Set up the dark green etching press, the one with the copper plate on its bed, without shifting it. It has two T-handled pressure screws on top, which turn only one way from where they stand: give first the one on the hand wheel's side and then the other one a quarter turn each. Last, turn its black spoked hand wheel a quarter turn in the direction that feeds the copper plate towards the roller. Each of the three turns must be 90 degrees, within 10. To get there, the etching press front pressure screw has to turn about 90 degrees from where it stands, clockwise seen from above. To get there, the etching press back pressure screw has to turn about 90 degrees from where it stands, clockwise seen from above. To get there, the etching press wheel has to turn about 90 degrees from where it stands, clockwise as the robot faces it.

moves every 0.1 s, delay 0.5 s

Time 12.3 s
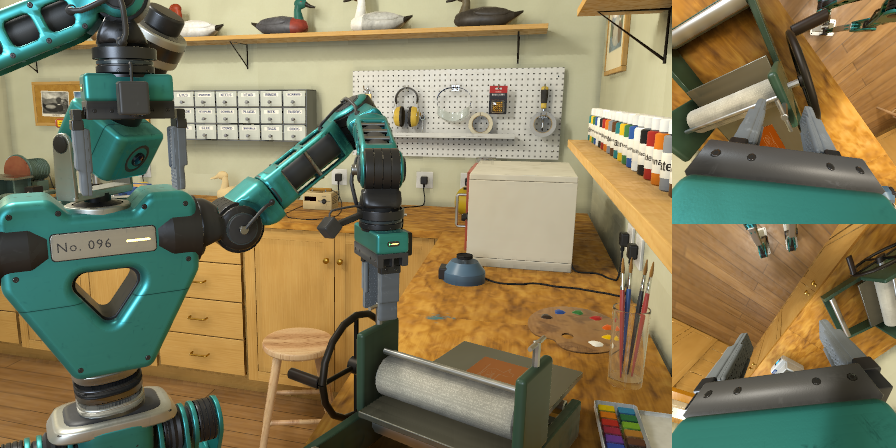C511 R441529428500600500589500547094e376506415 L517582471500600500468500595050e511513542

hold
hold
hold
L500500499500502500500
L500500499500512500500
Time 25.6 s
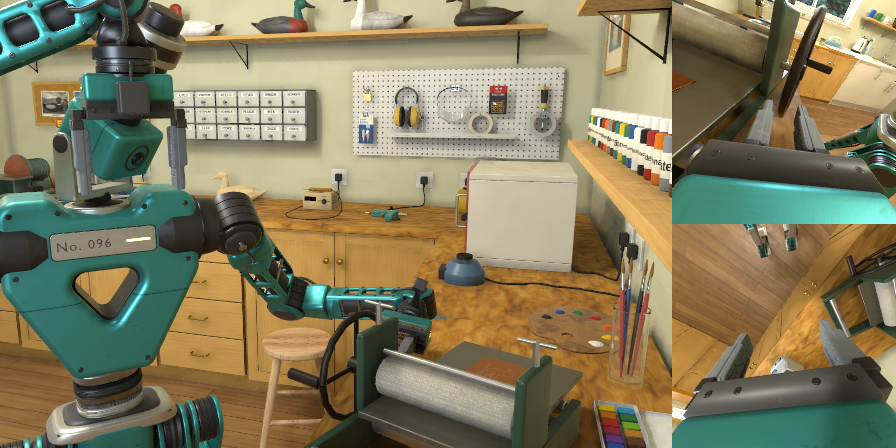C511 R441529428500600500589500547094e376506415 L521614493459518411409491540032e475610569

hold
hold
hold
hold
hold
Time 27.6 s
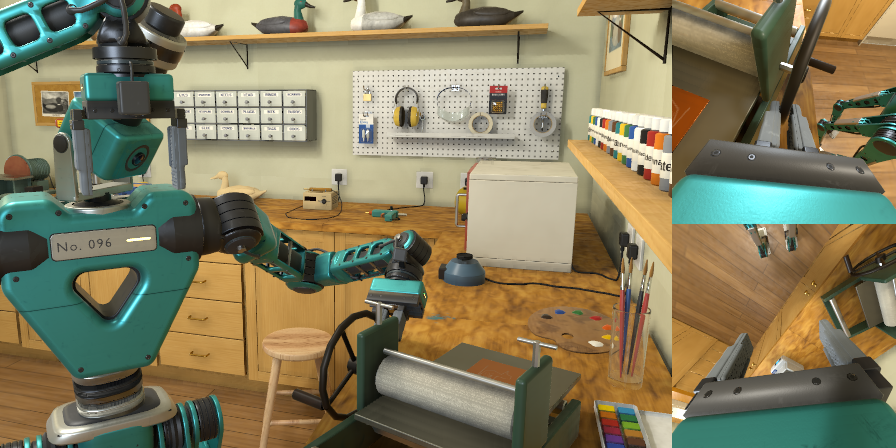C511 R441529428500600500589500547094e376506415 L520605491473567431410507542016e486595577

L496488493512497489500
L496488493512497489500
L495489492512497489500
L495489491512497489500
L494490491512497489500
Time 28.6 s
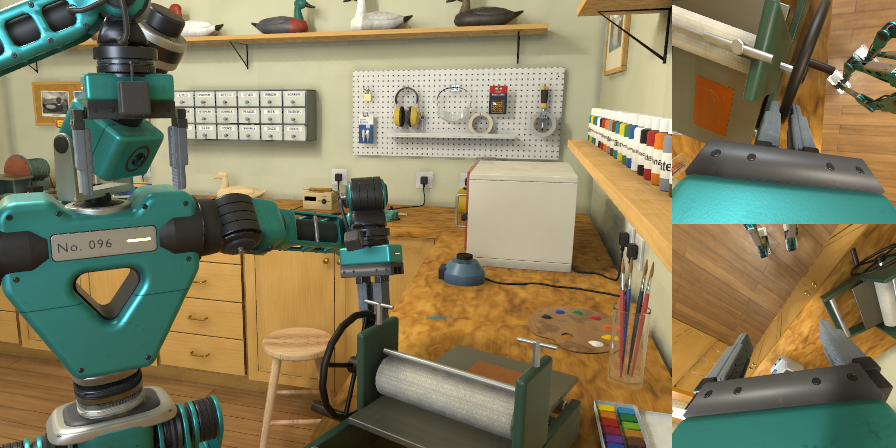C511 R441529428500600500589500547094e376506415 L517594487511597479415520549016e513571565

L498498495502498496500
L499499497
hold
L500499497498497499500
hold
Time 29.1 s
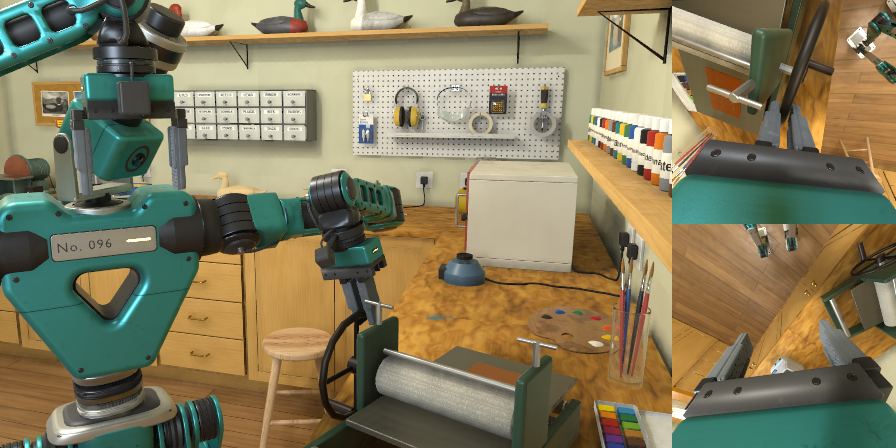C511 R441529428500600500589500547094e376506415 L514591483529596502420523555016e525554548

hold
L500500499500500500500
hold
hold
hold
L500500500500500500500
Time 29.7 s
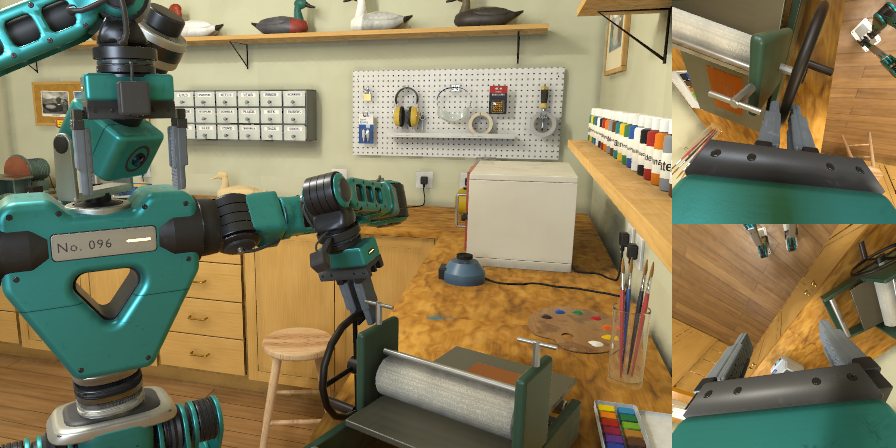C511 R441529428500600500589500547094e376506415 L513590483530595503420523555015e525553547

hold
hold
hold
L500500500500500500500
hold
hold
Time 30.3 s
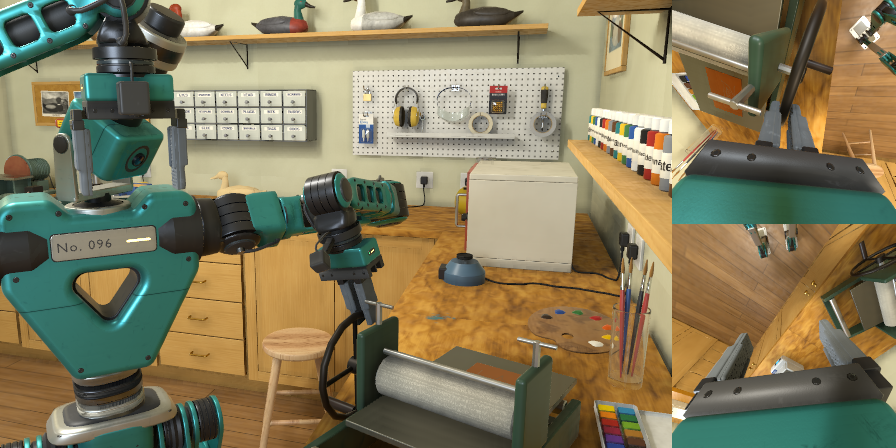C511 R441529428500600500589500547094e376506415 L513590483528596505421521557014e525553547

hold
hold
L500500500499499499518
hold
hold
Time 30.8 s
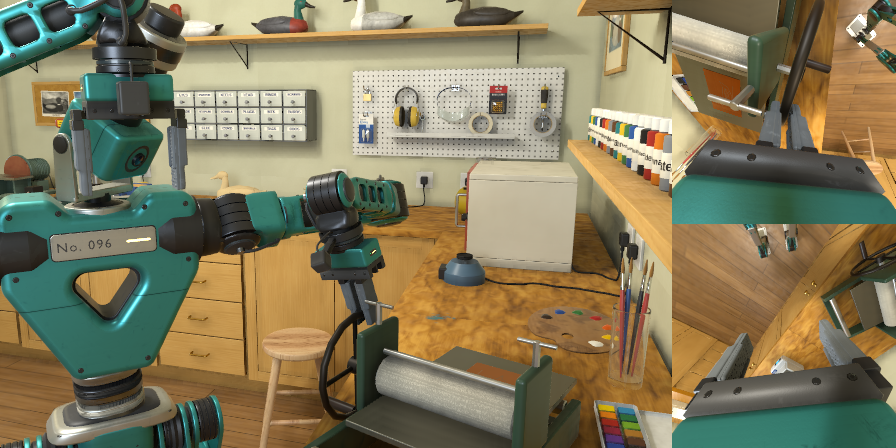C511 R441529428500600500589500547094e376506415 L513590483527596505421519558014e525553547

hold
hold
hold
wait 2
L500495500496500503500
L501490500492501506500
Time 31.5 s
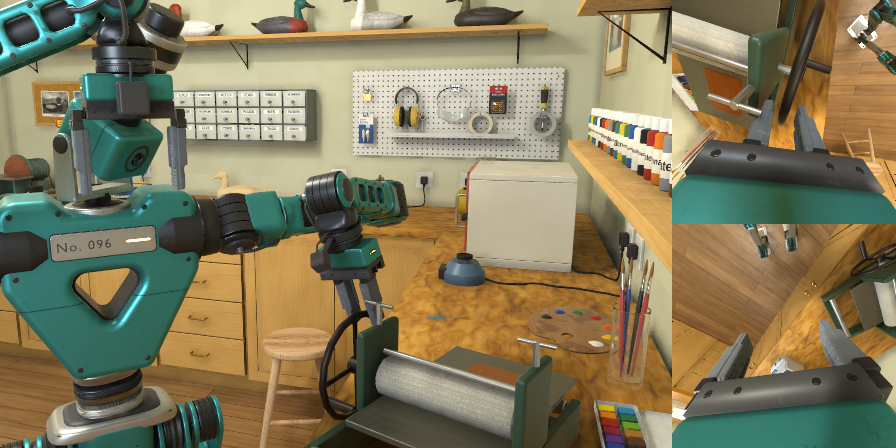C511 R441529428500600500589500547094e376506415 L513590483528596505421520557032e525553547

L503486502489500508500
L503483504487500511500
L504482505486500512500
L505482505487500511500
L505482505487500511500
L505482506486500511500
L505483507486500511500
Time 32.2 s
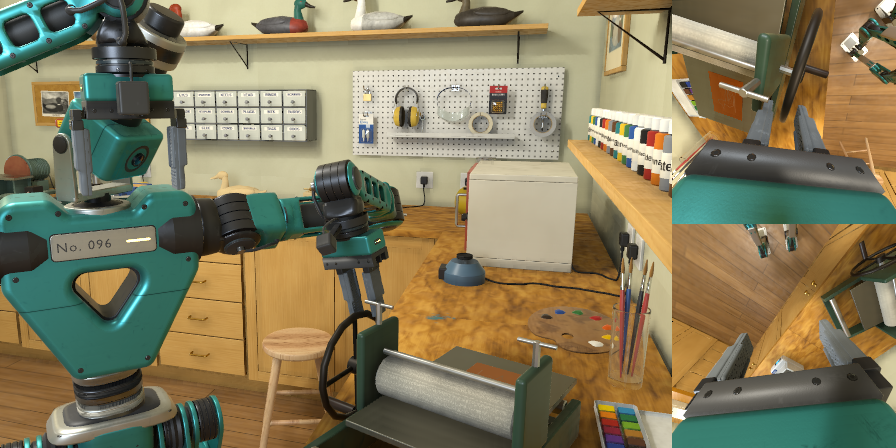C511 R441529428500600500589500547094e376506415 L514585484518598491419520555032e521560555

L506484507487500511500
L505486506489500509500
L504490504492500506500
L502495502496500503500
hold
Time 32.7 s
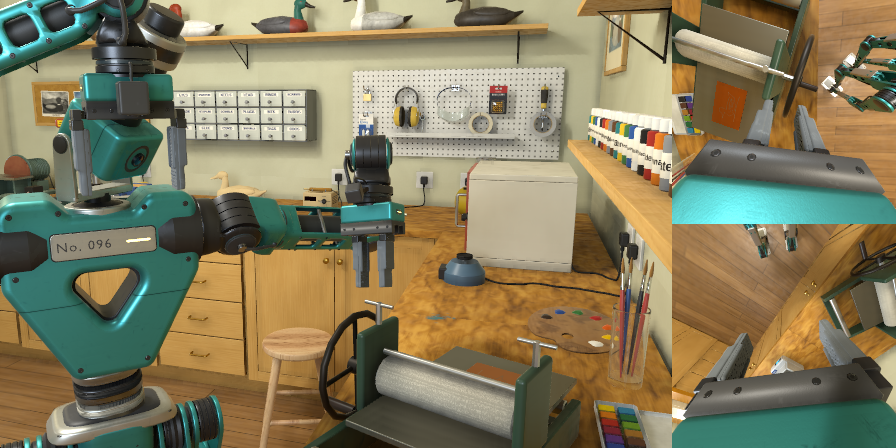C511 R441529428500600500589500547094e376506415 L517575487497593465415516550032e515572563

hold
hold
hold
hold
hold
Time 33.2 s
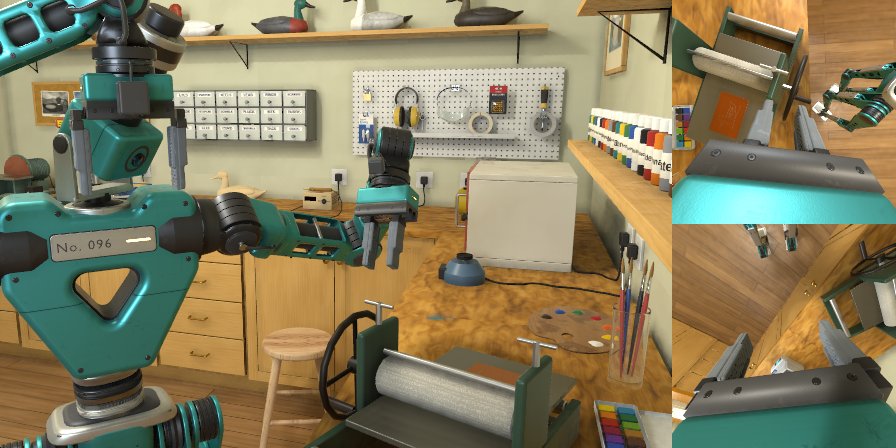C511 R441529428500600500589500547094e376506415 L519569489486586450413514548032e513577564

hold
hold
hold
hold
hold
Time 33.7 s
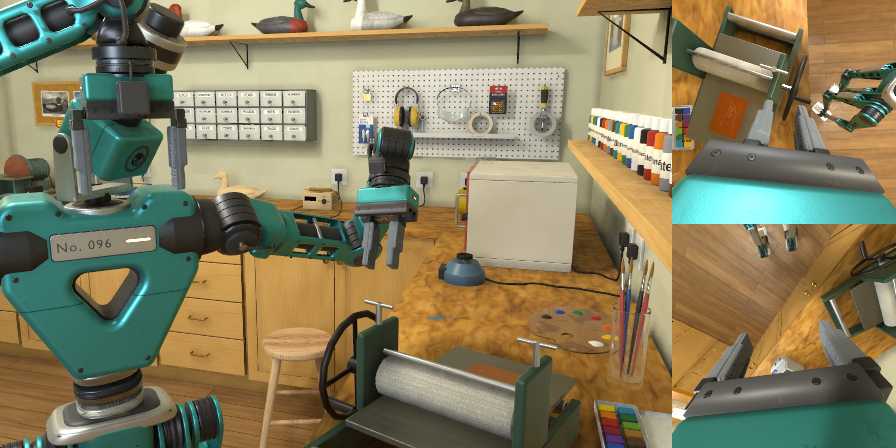C511 R441529428500600500589500547094e376506415 L519569489486586451413514548032e513577564

hold
hold
hold
hold
hold
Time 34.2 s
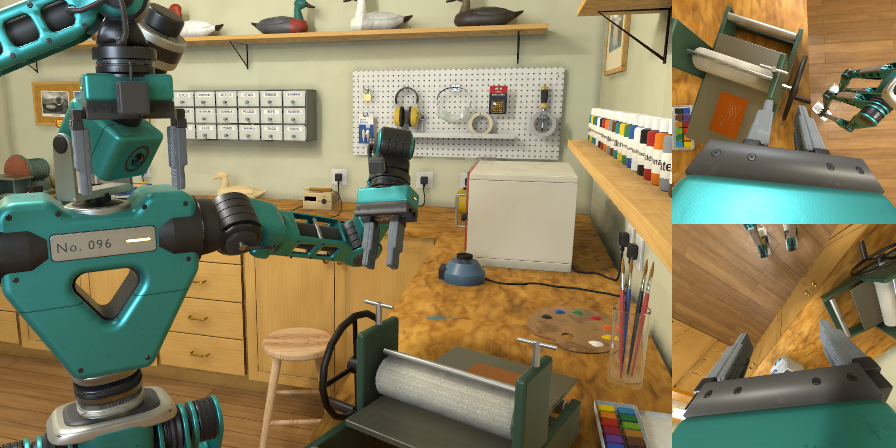C511 R441529428500600500589500547094e376506415 L519569489486586451413514548032e513577564

done
